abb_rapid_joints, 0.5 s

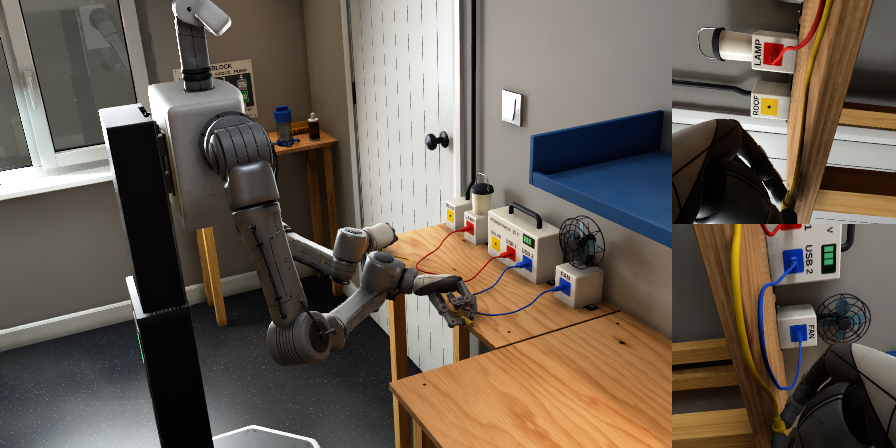R joints 2 23 -41 98 -54 -80 43, 529 -322 9, 20 -77 -61, 95 0 31, 0, tips 18 40 123, 19 63 125, 7 48 71, -11 45 63. L joints 18 13 -63 88 -49 -102 51, 528 150 7, 20 77 -61, -95 0 -31, 0, tips 18 -40 122, 19 -63 124, 7 -48 71, -11 -45 63. Torso joints 783. Camera -212 -1528 845, 32 87 -38, 93 -37 -7
T_ROB_R: MoveAbsJ [2.3,23.3,-40.5,98.0,-54.1,-79.9,42.8], vmax, fine, tool0;
T_ROB_R: g_MoveTo 0.0;
T_ROB_R: Set_thumb [17.9,40.1,122.6];
T_ROB_R: Set_index [18.6,62.7,124.6];
T_ROB_R: Set_middle [6.9,47.9,71.0];
T_ROB_R: Set_ring [-10.8,45.2,63.0];
T_ROB_L: MoveAbsJ [17.7,12.9,-62.8,87.8,-49.3,-101.7,50.6], vmax, fine, tool0;
T_ROB_L: g_MoveTo 0.0;
T_ROB_L: Set_thumb [18.0,-40.1,121.8];
T_ROB_L: Set_index [18.6,-63.3,123.9];
T_ROB_L: Set_middle [7.1,-48.0,71.1];
T_ROB_L: Set_ring [-10.7,-45.3,62.9];
Set_torso [783.2];

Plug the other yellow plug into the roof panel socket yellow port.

T_ROB_R: MoveAbsJ [2.9,22.9,-40.6,95.5,-54.2,-78.8,44.2], vmax, fine, tool0;
T_ROB_R: Set_thumb [17.9,46.0,120.5];
T_ROB_R: Set_index [19.5,55.6,121.2];
T_ROB_R: Set_middle [6.9,48.0,71.5];
T_ROB_R: Set_ring [-10.8,45.3,63.0];
T_ROB_L: MoveAbsJ [17.9,12.6,-62.7,85.3,-48.9,-100.3,52.0], vmax, fine, tool0;
T_ROB_L: Set_thumb [18.4,-44.5,121.1];
T_ROB_L: Set_index [19.8,-58.6,122.0];
T_ROB_L: Set_middle [7.1,-48.0,70.3];
T_ROB_L: Set_ring [-11.2,-45.3,62.8];
